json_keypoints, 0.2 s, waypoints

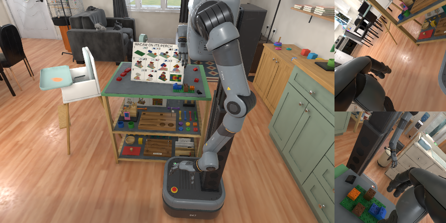R 118 -423 1002, 1 0 -100, -5 100 0, 58, tips 16 9 123, 27 84 124, 6 84 124, -13 41 66. L 111 261 615, 20 14 -97, -85 52 -9, 96, tips 17 13 122, 29 -106 123, 6 -107 125, -18 -107 121. Base. Camera 184 908 1520, 3 -81 -59, -100 -5 2
{"right": {"points": [117.4, -423.2, 1121.8, 120.3, -461.9, 1001.7, 116.5, -383.6, 1001.9], "thumb": [16.4, 9.1, 123.3], "index": [27.0, 84.1, 124.4], "middle": [5.6, 83.8, 123.9], "ring": [-13.1, 40.6, 66.5]}, "left": {"points": [87.9, 243.6, 731.4, 62.2, 291.0, 609.5, 160.5, 230.4, 620.4], "thumb": [16.9, 12.7, 121.9], "index": [29.1, -106.0, 123.5], "middle": [5.6, -107.0, 124.6], "ring": [-18.0, -107.0, 121.0]}, "base": [0.0, 0.0, 0.000]}

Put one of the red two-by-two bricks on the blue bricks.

{"right": {"points": [118.2, -423.2, 1121.7, 121.0, -461.9, 1001.6, 117.2, -383.5, 1001.8], "thumb": [16.3, 9.3, 123.3], "index": [26.6, 84.0, 124.4], "middle": [5.6, 84.0, 123.9], "ring": [-13.3, 40.6, 66.6]}, "left": {"points": [88.2, 243.6, 731.3, 62.5, 291.0, 609.4, 160.8, 230.4, 620.3], "middle": [5.6, -106.9, 124.6]}}
